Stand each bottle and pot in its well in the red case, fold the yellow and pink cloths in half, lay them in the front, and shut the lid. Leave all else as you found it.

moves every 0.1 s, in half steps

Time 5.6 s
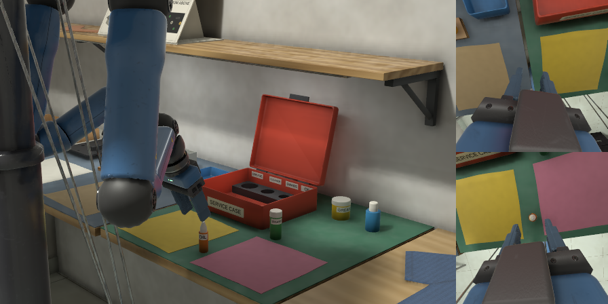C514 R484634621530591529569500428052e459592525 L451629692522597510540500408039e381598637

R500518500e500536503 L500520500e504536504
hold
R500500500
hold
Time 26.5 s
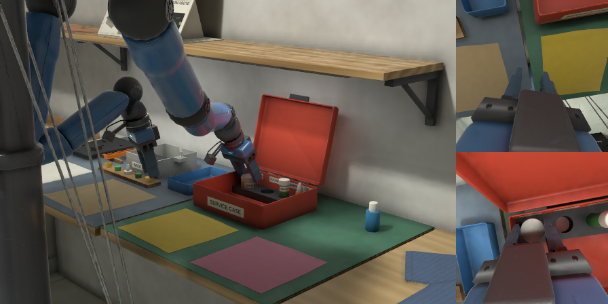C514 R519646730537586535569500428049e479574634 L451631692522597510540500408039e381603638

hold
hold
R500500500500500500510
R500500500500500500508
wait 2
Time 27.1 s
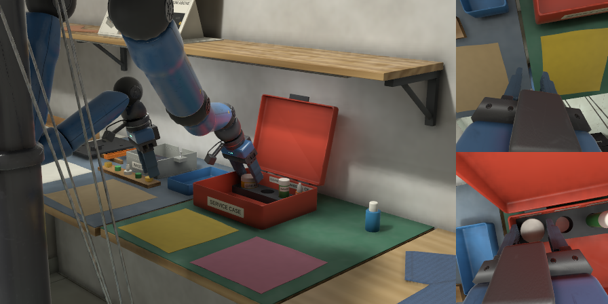C514 R519646730537586535569500427058e480573634 L451631692522597510540500408039e381603638

R497484497
R493456493
R500442477500500500510
R521444456499500501500
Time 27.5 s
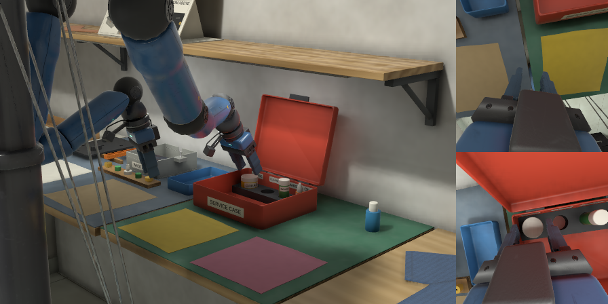C514 R518640729537586535569500428057e478579630 L451631692522597510540500408039e381603638

R544460437
R564480426497502503500
R572496420
R574500421497500503500
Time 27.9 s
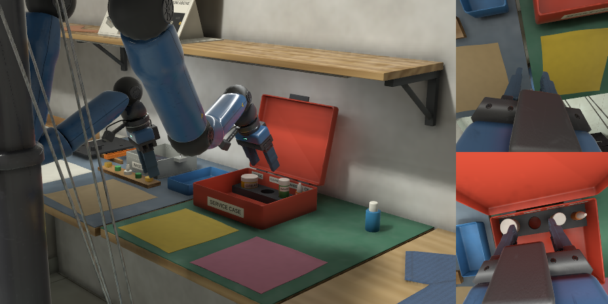C514 R531632712535587534568500427067e482588618 L451631692522597510540500408039e381603638

R574502424
R574504424497500500500
R574506424
R575506425497502503500
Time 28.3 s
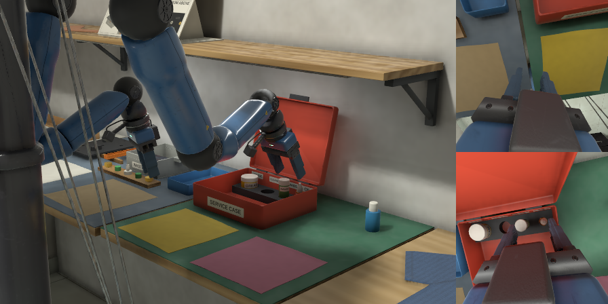C514 R547633696534588533569500428067e487593608 L451631692522597510540500408039e381603638

R575506425
R575506425499500501500
R574508424499500501500
R574506424497500503500
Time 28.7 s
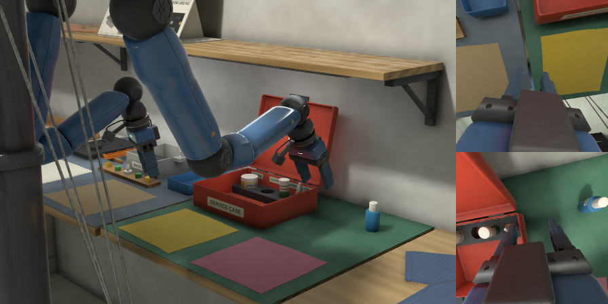C514 R563635679532589531569501427067e493594601 L451631692522597510540500408039e381603638

R572504425
R574504427497500500500
R573506428
R570506431499500501500
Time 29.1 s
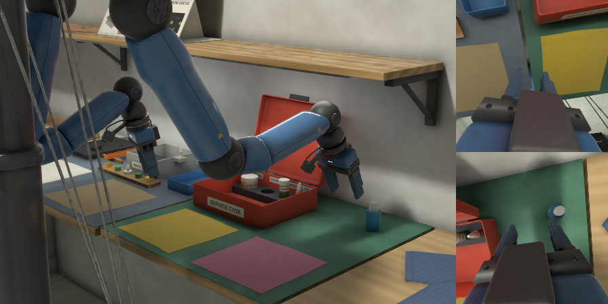C514 R578636665532590530569500427067e499594596 L451631692522597510540500408039e381603638

R557506441497502503500
R543502456
R525500474
R508500489
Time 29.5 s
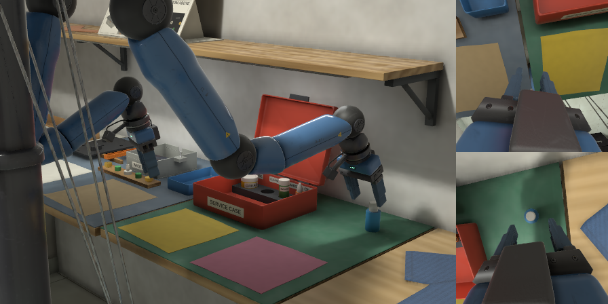C514 R590637653530591529568500427067e505592593 L451631692522597510540500408039e381603638

hold
hold
R500500500
R504510504
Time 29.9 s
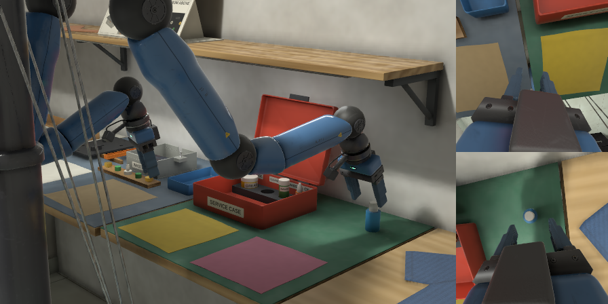C514 R590637653531591529568500427067e505592593 L451631692522597510540500408039e381603638

R510528513500498500500
R514542520
R517546522
R516544518501500499486
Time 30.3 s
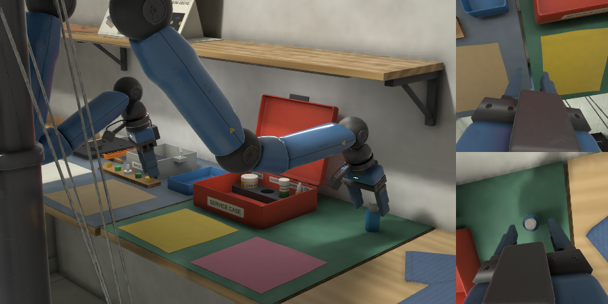C514 R593645656530591529569500428067e508589596 L451631692522597510540500408039e381603638

R513536515
R509524508500500500500
hold
R500500500
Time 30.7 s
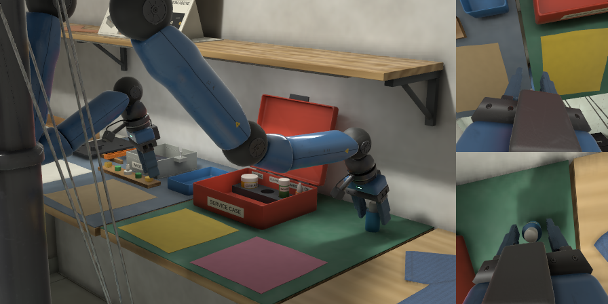C514 R595651658530591529569500428059e511586598 L451631692522597510540500408039e381603638

R500498500500500500479
hold
hold
hold
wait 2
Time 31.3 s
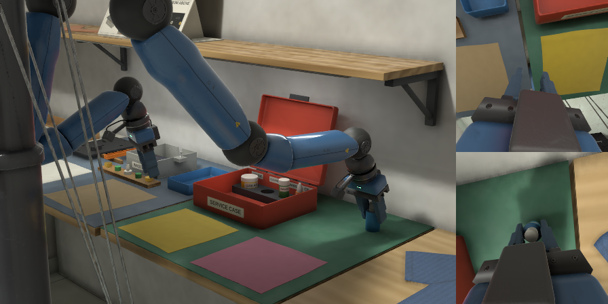C514 R595651658530591529569500428036e511586598 L451631692522597510540500408039e381603638

R494470503
R485444507
R459438522
R433446538
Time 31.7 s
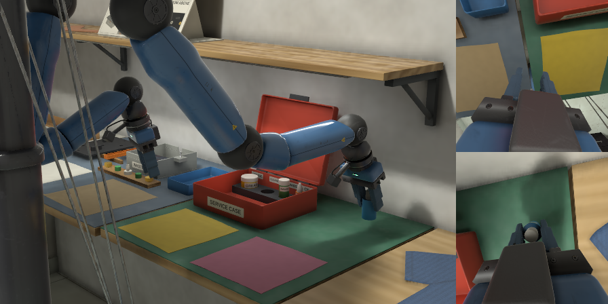C514 R592643660531591529569500428036e507589597 L451631692522597510540500408039e381603638

R417456548
R412466551
R410472552
R410472552
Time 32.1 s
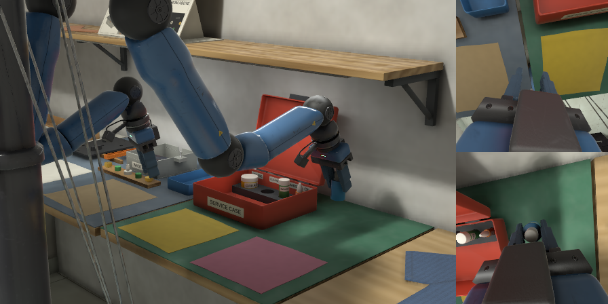C514 R572633671531591529569500427036e497593599 L451631692522597510540500408039e381603638

R410472552
R409472551
R410472552
R412476556
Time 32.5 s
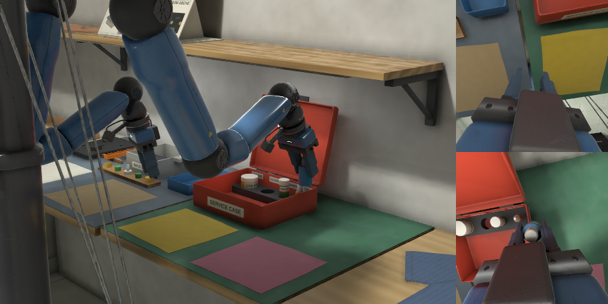C514 R552627683531591529569500428036e489595603 L451631692522597510540500408039e381603638

R419484566
R429494576
R445510586
R460526592
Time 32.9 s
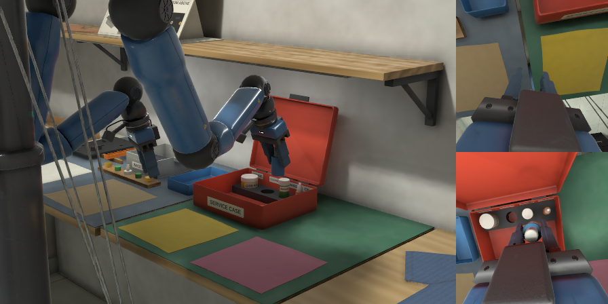C514 R536626699531591529569500427036e485591612 L451631692522597510540500408039e381603638

R472536590
R483542578
R491544550
R496538521
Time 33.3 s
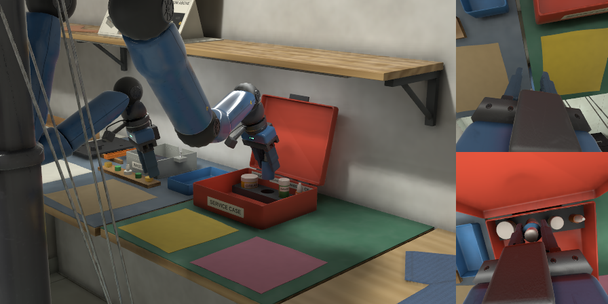C514 R532635716531591528569500427036e485582624 L451631692522597510540500408039e381603638

R500522506
hold
R501500499
hold
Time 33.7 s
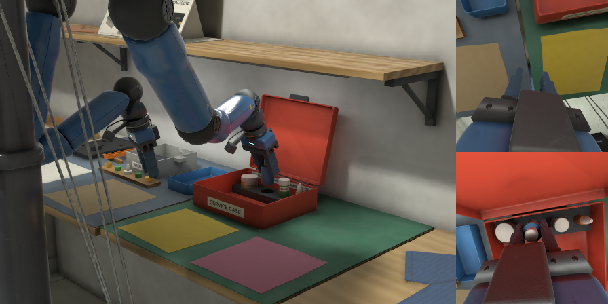C514 R532638716530591529569500428036e485582625 L451631692522597510540500408039e381603638

hold
hold
R499516501
R499530501
R499532501
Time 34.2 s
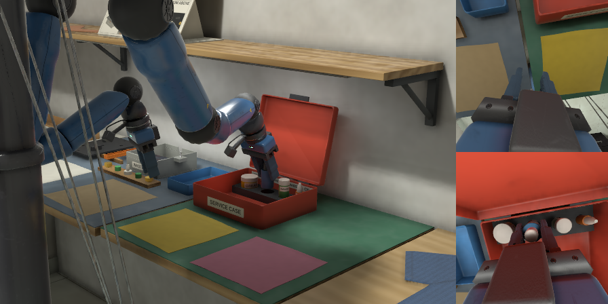C514 R531641717530591529569500428036e485581625 L451631692522597510540500408039e381603638

R500530500
R500532500
R500530500
R500518500
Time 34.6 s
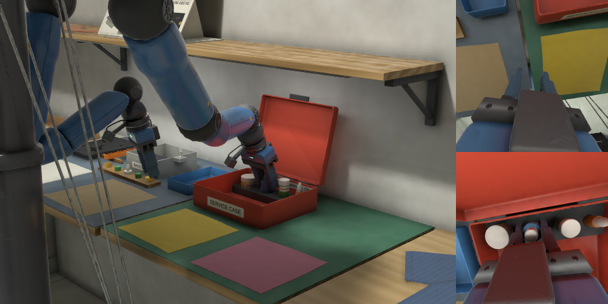C514 R531649717530591529569500428036e486580626 L451631692522597510540500408039e381603638

hold
hold
hold
R499500499500500500510
R500500500500500500508
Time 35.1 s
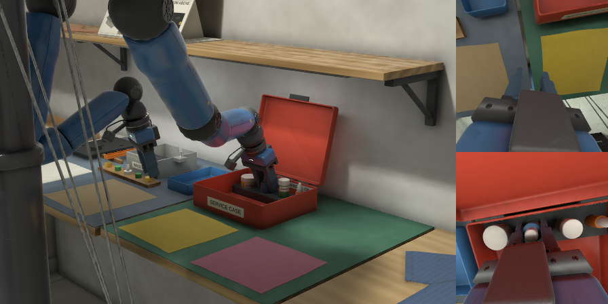C514 R531650717530591529569500428036e486580626 L451631692522597510540500408039e381603638

hold
R500498500
R499494499
R494472494 L501502496501508501500
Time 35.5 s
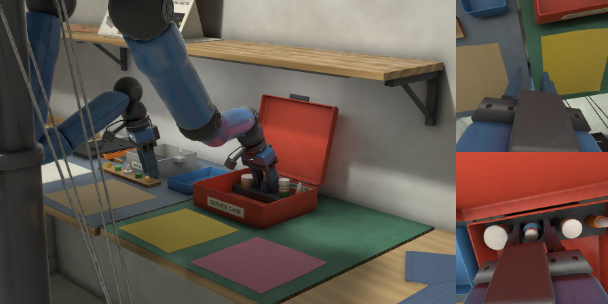C514 R531649717530591529569500428046e486580626 L451631692522597510540500408039e381603638

R489448489500498500494 L503506491500516503500
R478442473497490500500 L504508487500522506500
R470452457492480500500 L504508484501526504500
R465472447490470502500 L504510484501528504500
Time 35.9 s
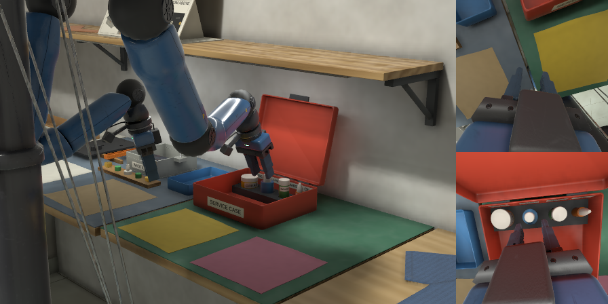C514 R526637710527592529576498435040e483587619 L452633689520598507523502403039e381603639

R464490445489466500500 L505512486500528506500
R464500445489464500500 L505512486502528507500
R465502447487464502500 L505510486502528507500
R465500444487466502500 L505510486500528506500
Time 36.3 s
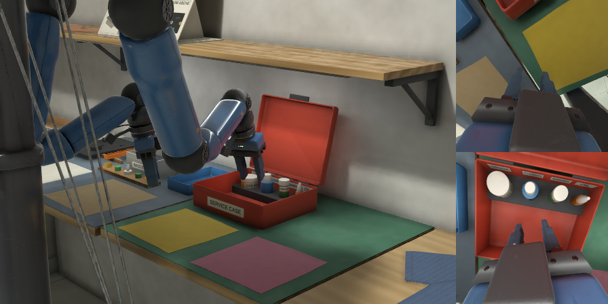C514 R518637698519594527591494458040e479594609 L453636686516599504501504400039e381603640

R465500444489466500500 L505510486501528504500
R465500444489464500500 L504510487501528504500
R464502443487464502500 L504510487500528506500
R464504443487466502500 L505510486500526506500
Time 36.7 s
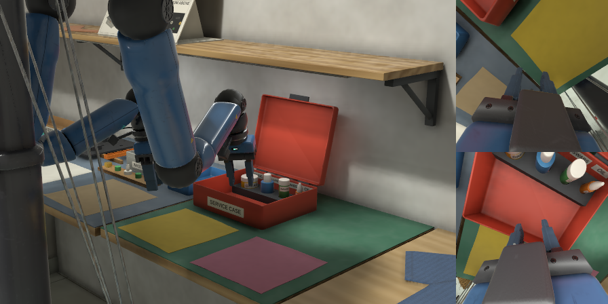C514 R511637687513596524598491482040e476599600 L454638683514599501482504402039e381604642

R464506443487466502500 L505510486503526506500
R462508441489464500500 L504510487503528506500
R462510441489464500500 L504510487500528506500
R460512441487466502500 L503510486500528506500
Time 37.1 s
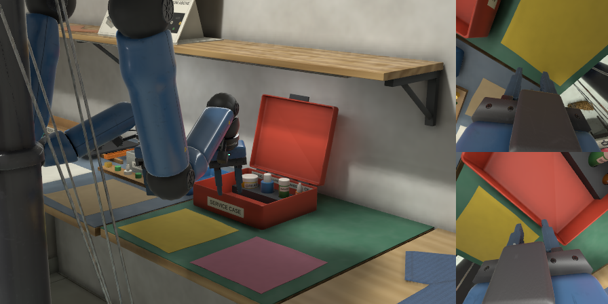C514 R502638672506598517599491513040e472603591 L456641680509600500459503409039e382604644

R461514443487466502500 L504510487500528506500
R462516441489466500500 L504510487500528506500
R462516438489466500500 L504510487501528504500
R461514440487464502500 L504510487503528506500
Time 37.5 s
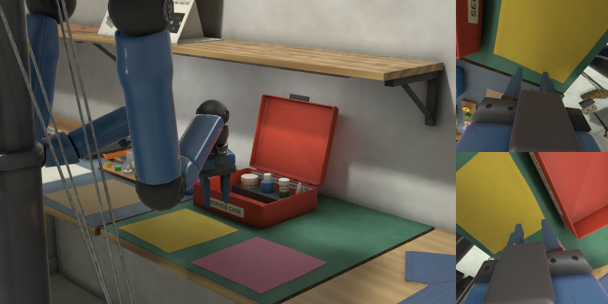C514 R494642659502599510592494539040e468605581 L456643677505600499441502420039e383604646

R461514440487464502500 L505510486502526507500
R462516441489466500500 L504510487500526506500
R467514445490470502500 L504508490500524503500
R473510457490476502500 L504506493500518503500
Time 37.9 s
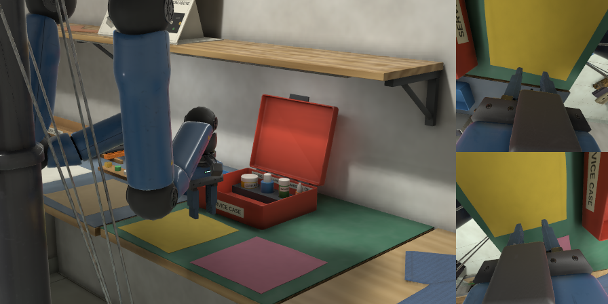C514 R486645647500600502580499560040e465606572 L457645674501600500426500432039e384605648

R480508469494482500500 L503504494500512503500
R490504485497490500500
R497502494
L500500500
hold
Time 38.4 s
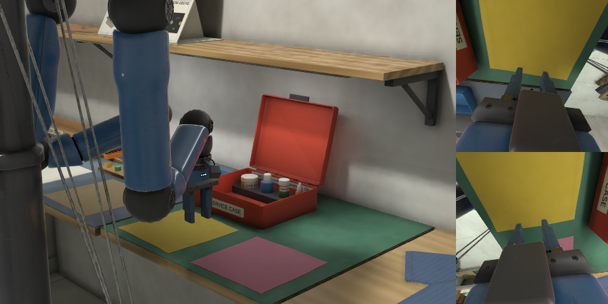C514 R484646644500600500576500565040e464606569 L458646674500600500424500435039e384605648

R500504500 L500504500
R500524500 L500524500
R500546500 L499546501
R501548501 L499548501
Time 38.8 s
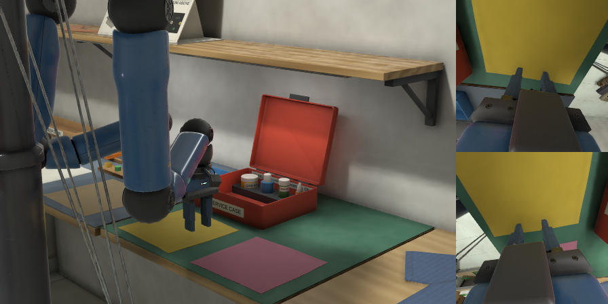C514 R484653644500600500576500565040e463606568 L458652674500600500424499435039e383605648

R501538501 L499538501
R500528500 L500530500
R499522499 L500522500
R499512499 L500512500
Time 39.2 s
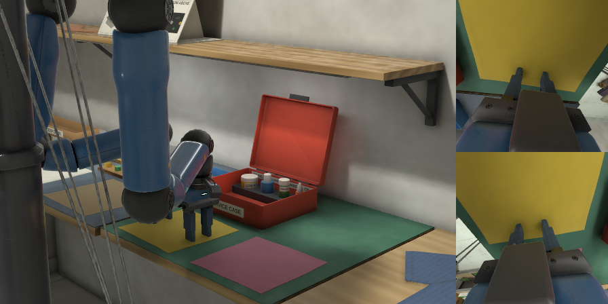C514 R484658644500600500576500565040e463606567 L458658674500600500424500435039e383604648

hold
R500506500499500501490 L500504500500500500490
R500506500499500501490 L500504500500500500490
R499506499501500501490 L500504500500500500490
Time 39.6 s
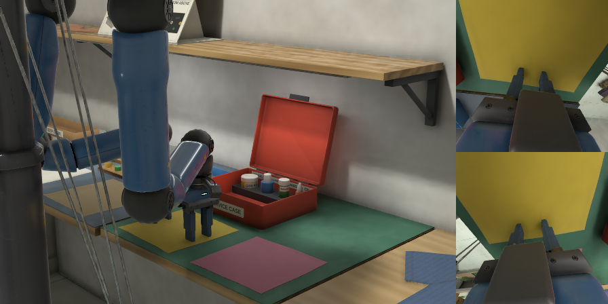C514 R484658644500600500576500565040e463606567 L458658674500600500424500435030e382604648

L500504500500500500490
R501506499500500500490 L500504500500500500490
R501506499500500500490 L500504500500500500490
R500506500500500500490 L501504501500500500490
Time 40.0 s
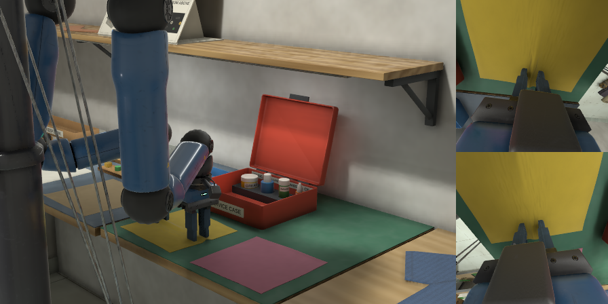C514 R484658644500600500576500565022e463606567 L457658674500600500424500435017e382604648

R503506500500500500490 L501504501500500500490
R503506500500500500490 L501504501500500500491
R501506501500500500490 L500504503500500500494
R501506501500500500490
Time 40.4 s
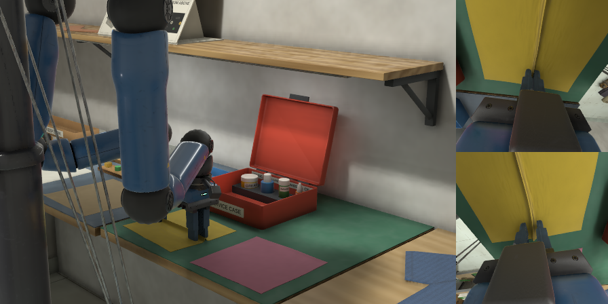C514 R484658644500600500576500565021e463606567 L458658674500600501424501435005e382604648

R503506500500500500490
R501506499500500500493
R501506499500500500494
hold
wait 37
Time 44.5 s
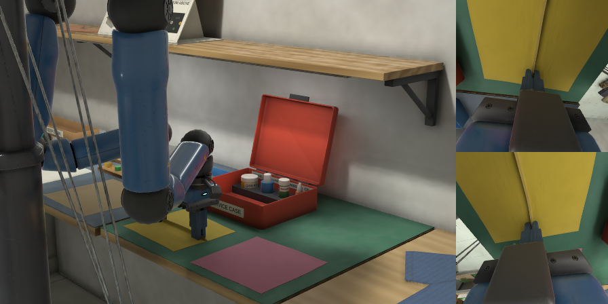C514 R484658644500600501576499565004e463606567 L458658674500600500424501435005e382604648

R503482500 L503480503
R507454504 L507454504
R516432510501500499495 L514434508501500499495
R523424514504500496500 L521426512504498496500
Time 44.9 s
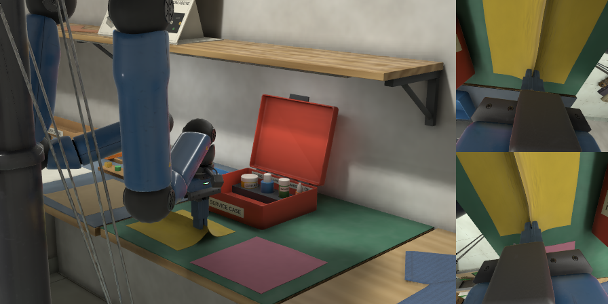C514 R486649645500600501576499565003e464607569 L459649675501600501424501435003e385605648

R536424521508498491500 L533424518508496491500
R547426526510496487500 L541426523511496489500
R556434532514496483500 L551434528514496486500
R558446535515496481500 L554444530517496483500
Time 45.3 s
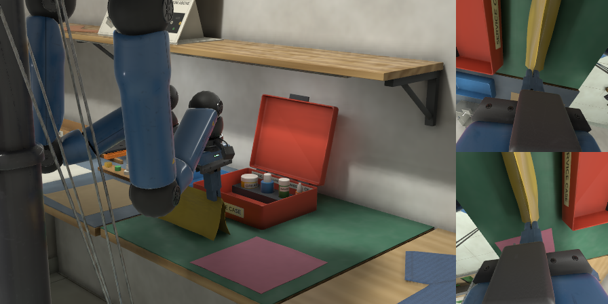C514 R495633650509599509574487566002e466606575 L468633680509599509427513433002e393606651

R550462529513496484500 L546458528514496486500
R536474521508498489500 L531472519510498490500
R516486510506498494500 L517486508506500494500
L504496501503500497500
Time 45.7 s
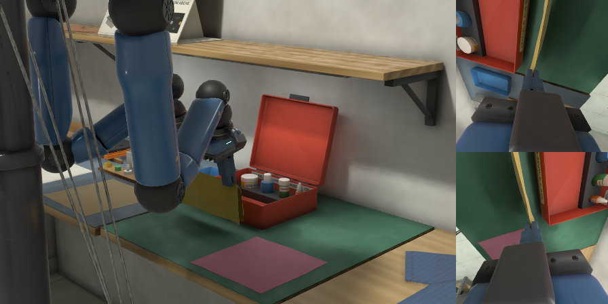C514 R503627655517597516571477567002e468606578 L475627684517597517429524433002e398606653

R500500500501500499500
hold
hold
hold
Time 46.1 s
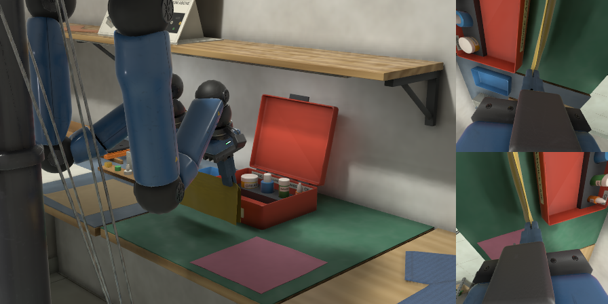C514 R503627655517597517571476567002e468606578 L475627684517597517429524433002e397606653

hold
L500500500
hold
hold
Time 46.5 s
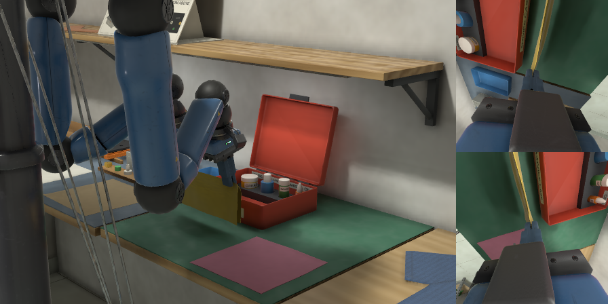C514 R503627655517597517571476567002e468606578 L475627684517597517429524433002e397606653

hold
hold
hold
hold
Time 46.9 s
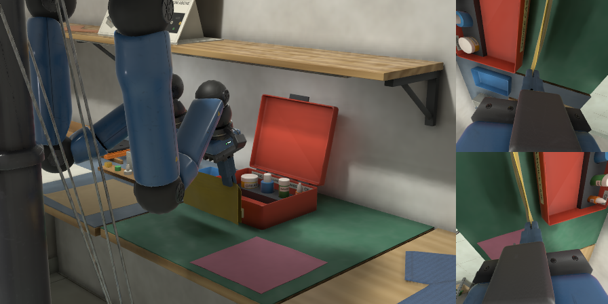C514 R503627655517597517571476567002e468606578 L475627684517597517429524433002e398606653

hold
hold
hold
hold
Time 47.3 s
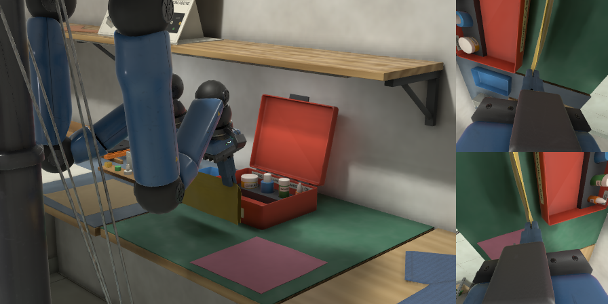C514 R503627655517597517571476567002e468606578 L475627684517597517429524433002e398606653

hold
hold
hold
hold
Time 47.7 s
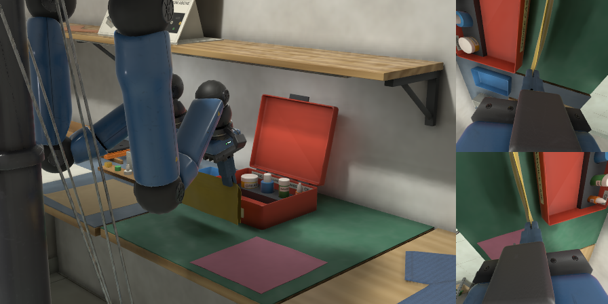C514 R503627655517597517571476567002e468606578 L475627684517597517429524433002e398606653

R520500520 L522500521
R543504539 L543504539
R556514552499500501500 L554514550499500501500
R557526553497500503500 L556526554497500503500
